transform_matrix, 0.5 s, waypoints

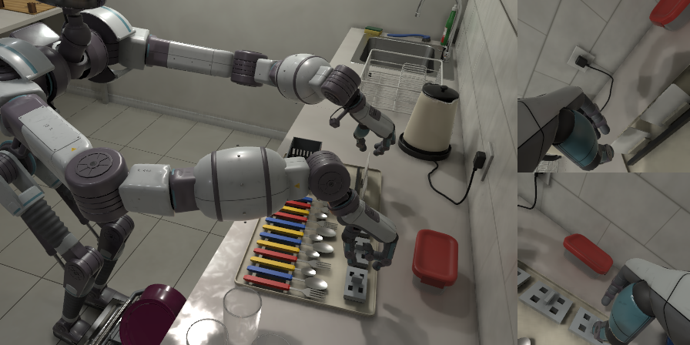R 1040 -249 981, 1 1 -100, 99 10 1, 19, tips 22 31 153, 23 85 155, 8 55 93. L 986 199 1018, -3 41 -91, -99 -10 -1, 20, tips 22 -38 153, 30 -78 155, 6 -79 154. Base. Camera 1009 -1040 1699, -23 80 -56, 94 32 7
right matrix: -0.103 0.995 0.010 1.040 0.995 0.103 0.006 -0.249 0.005 0.011 -1.000 0.981; gripper: 0.019; thumb: 0.022 0.031 0.153; index: 0.023 0.085 0.155; middle: 0.008 0.055 0.093
left matrix: 0.096 -0.995 -0.030 0.986 -0.905 -0.100 0.414 0.199 -0.415 -0.012 -0.910 1.018; gripper: 0.020; thumb: 0.022 -0.038 0.153; index: 0.030 -0.078 0.155; middle: 0.006 -0.079 0.154
base: 0.000 0.000 0.000

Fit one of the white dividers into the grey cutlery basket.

right matrix: -0.104 0.995 0.011 1.040 0.995 0.104 0.006 -0.248 0.004 0.012 -1.000 0.982; thumb: 0.022 0.031 0.154; index: 0.022 0.086 0.155; middle: 0.008 0.055 0.094
left matrix: 0.100 -0.995 -0.022 0.992 -0.899 -0.100 0.427 0.199 -0.427 -0.023 -0.904 1.015; thumb: 0.021 -0.038 0.153
